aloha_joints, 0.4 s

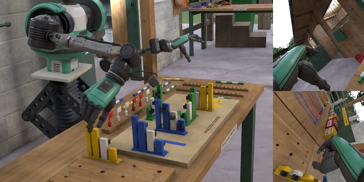R joints 109 68 -117 61 63 -103 88, 399 -664 954, -38 5 -92, -27 -96 6, 14, tips 15 26 124, 15 68 125, 6 43 74, -10 40 66, -22 39 60. L joints 12 23 -15 117 -48 -64 62, 570 317 969, 63 43 -65, -53 -37 -76, 96, tips 15 12 123, 21 -106 124, 4 -106 125, -13 -107 122, -28 -104 102. Torso joints 256. Base. Camera 782 -1542 1345, -27 92 -30, 96 26 -6
[0.207, 0.396, -0.262, 2.036, -0.836, -1.120, 1.079, 1.00, 0.015, 0.012, 0.123, 0.021, -0.106, 0.124, 0.004, -0.106, 0.125, -0.013, -0.107, 0.122, -0.028, -0.104, 0.102, 1.905, 1.195, -2.044, 1.062, 1.095, -1.798, 1.540, 0.15, 0.015, 0.026, 0.124, 0.015, 0.068, 0.125, 0.006, 0.043, 0.074, -0.010, 0.040, 0.066, -0.022, 0.039, 0.060, 0.256, 0.000, 0.000, 0.000]

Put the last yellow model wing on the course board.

[0.216, 0.390, -0.270, 2.029, -0.842, -1.123, 1.076, 1.00, 0.015, 0.012, 0.123, 0.021, -0.106, 0.124, 0.004, -0.106, 0.125, -0.013, -0.107, 0.122, -0.028, -0.104, 0.102, 1.891, 1.180, -2.045, 1.031, 1.103, -1.781, 1.529, 0.14, 0.015, 0.026, 0.124, 0.015, 0.067, 0.125, 0.006, 0.043, 0.074, -0.010, 0.040, 0.066, -0.021, 0.039, 0.059, 0.256, -0.026, 0.052, -0.001]
